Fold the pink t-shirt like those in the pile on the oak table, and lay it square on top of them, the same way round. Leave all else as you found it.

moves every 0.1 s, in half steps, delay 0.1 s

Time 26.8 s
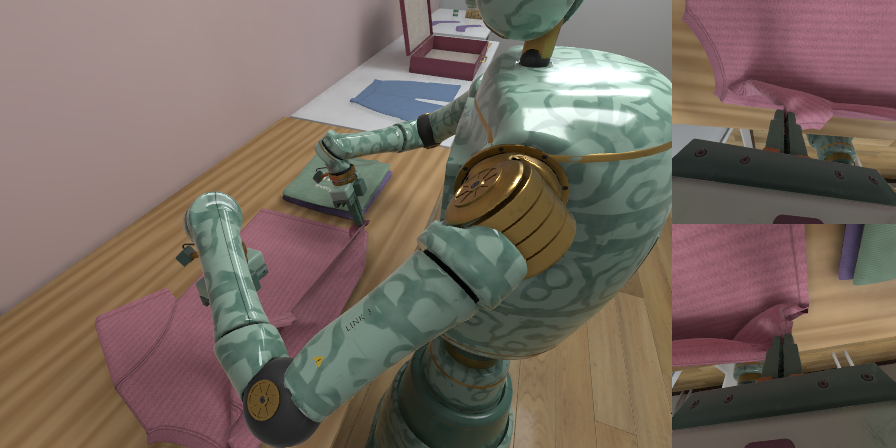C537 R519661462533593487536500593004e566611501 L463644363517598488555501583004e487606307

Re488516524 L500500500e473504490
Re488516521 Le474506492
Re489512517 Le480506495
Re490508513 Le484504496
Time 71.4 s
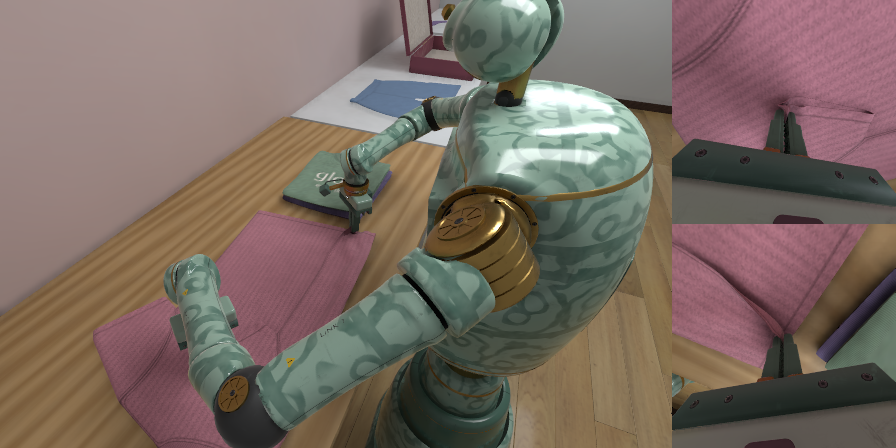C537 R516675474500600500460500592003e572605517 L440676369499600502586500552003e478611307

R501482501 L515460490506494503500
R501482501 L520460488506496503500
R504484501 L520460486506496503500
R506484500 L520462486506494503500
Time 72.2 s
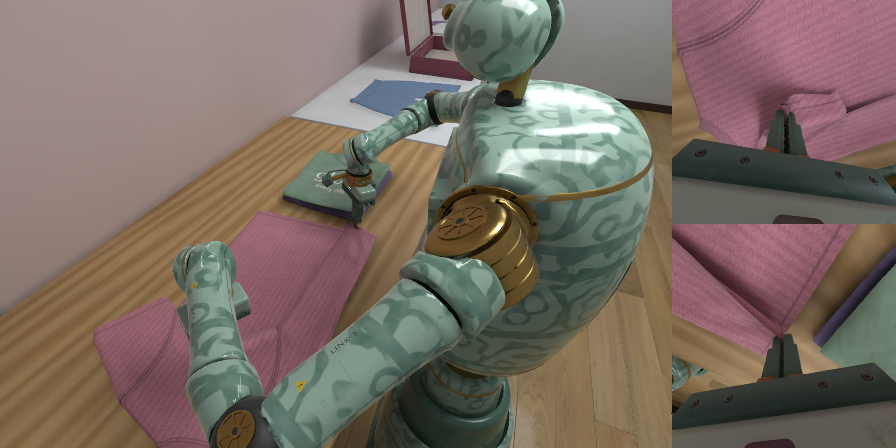C537 R518668474500600500460500592003e574602519 L448659364493599510581500559003e482602292

R504496499 L511488494501498501500
hold
L500500500
hold
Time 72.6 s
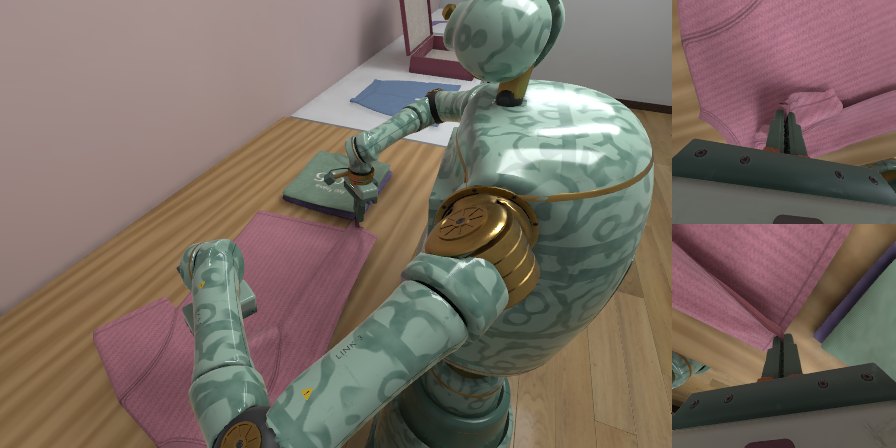C537 R519667474500600500460500592003e574601519 L451656362492599511580500560003e483601289

hold
hold
L500500500
Re503494497 Le504496501
Re503490494 Le506492503
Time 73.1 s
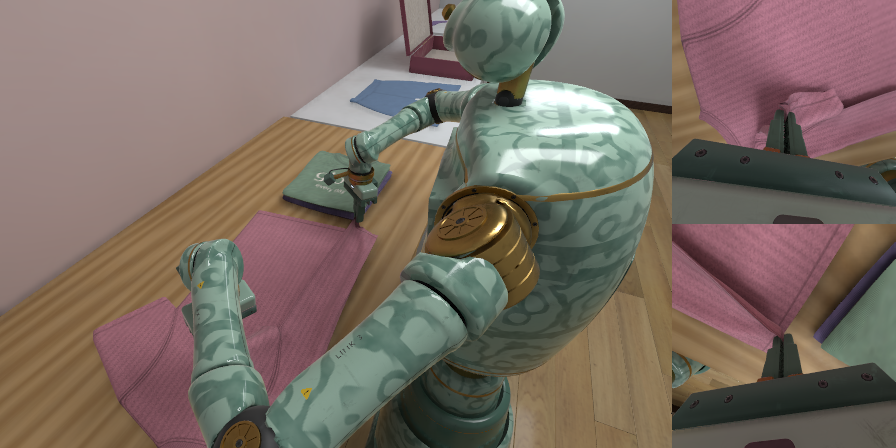C537 R519667474500600500460500592003e574601519 L451656362492599511580500560003e483601289

Re503488494 Le507488504
R503502500e504488493 Le507488504
Re503484491 Le509484503
Re504482490 Le510482504
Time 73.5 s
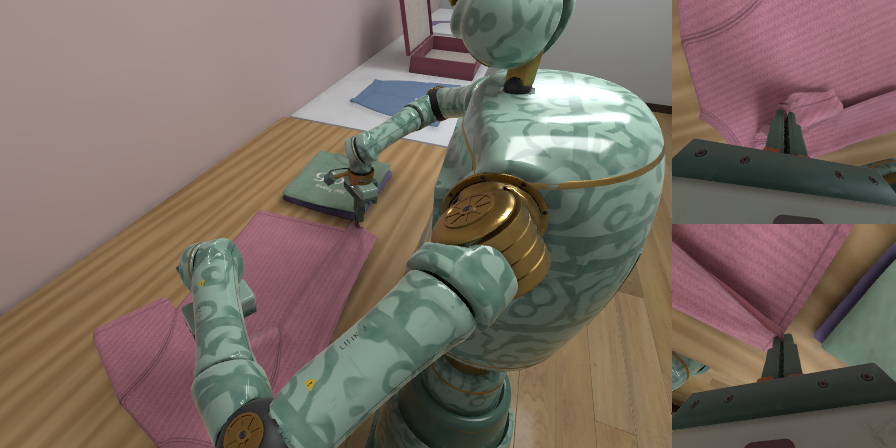C537 R519667474500600500460500592003e575599518 L451656362492599511580500560003e484598290

Re503482489 Le510482507
R500500500e503480489 L501502501e510480507
Re503478489 Le510478507
Re503478486 L501500499e511478508
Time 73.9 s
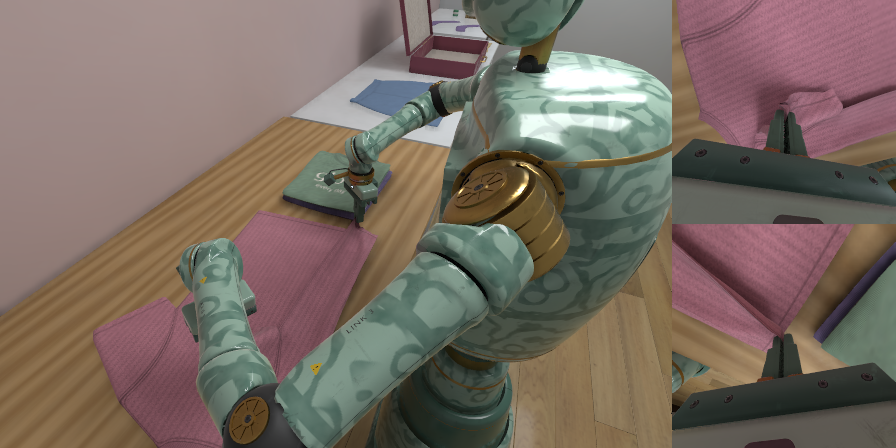C537 R519667474501600500460500592003e575594516 L451657362492599511580500560003e486594292

Re503478486 Le511476508
Re503476486 Le511476508
Re500476486 Le510476510
Re500476486 Le510476510
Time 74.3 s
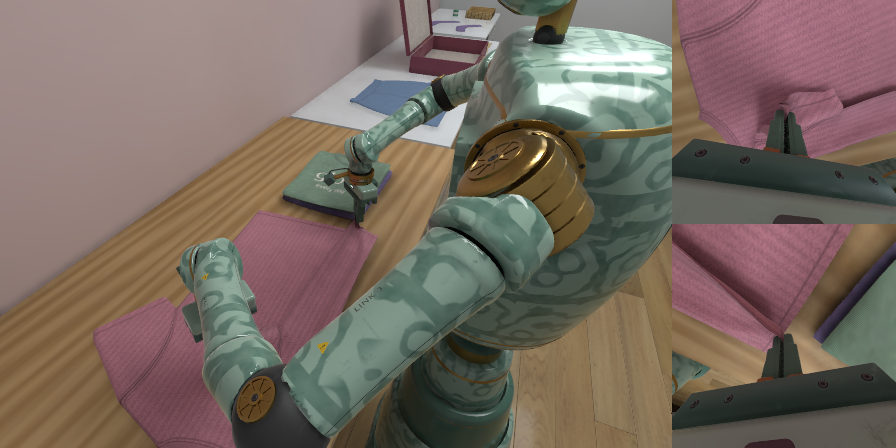C537 R519667474501600500460500592003e576589513 L451657362492599511580500560003e489589294

Re501478484 L500498500e510476510
Re501478484 Le510476513
Re500476486 Le510476513
Re498476484 Le510476513
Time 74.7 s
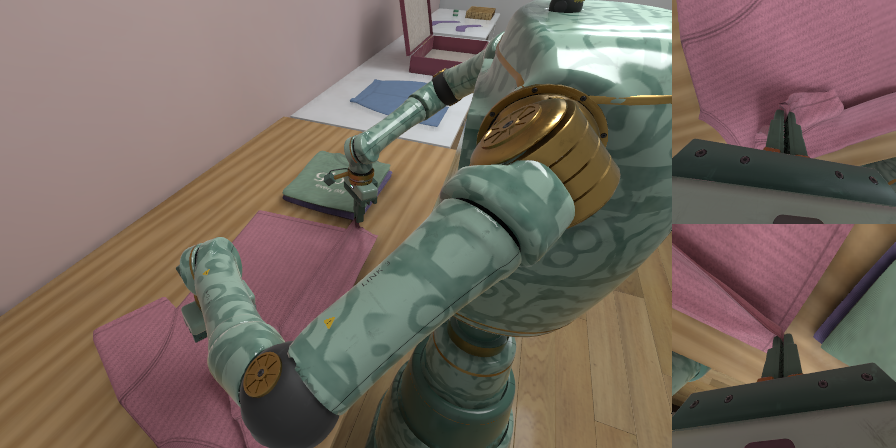C537 R519667474501600500460501592003e576584509 L451656362492599511580500560003e491584296

R500498500e498476484 L500498500e510476513
Re498476484 Le509476514
Re498478484 Le507478513
Re498482487 Le507482510
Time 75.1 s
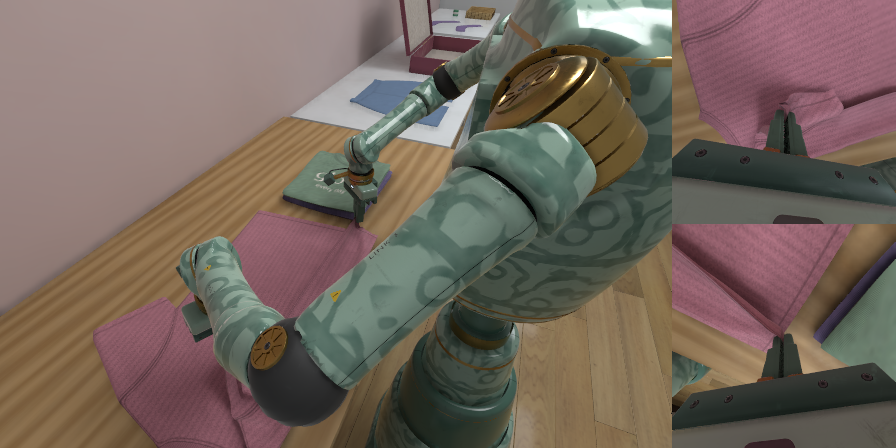C537 R519667474501600500460500592003e575578505 L451656362492599511580500560003e493577300

Re500486489 Le506484508
R500496500e500488492 Le504486507
Re500488494 L500496500e503488506
Le503492503
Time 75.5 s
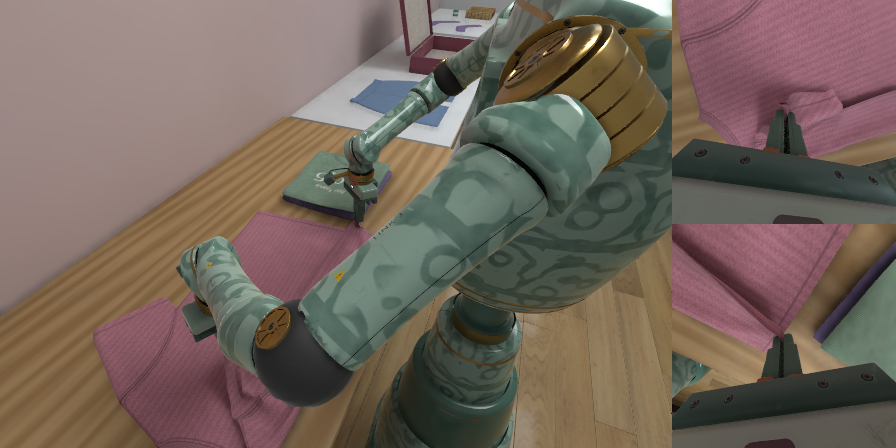C537 R519667474501600500460500592003e574576503 L451656362492599511580500560003e494575301

R500498500501500501500
hold
hold
hold
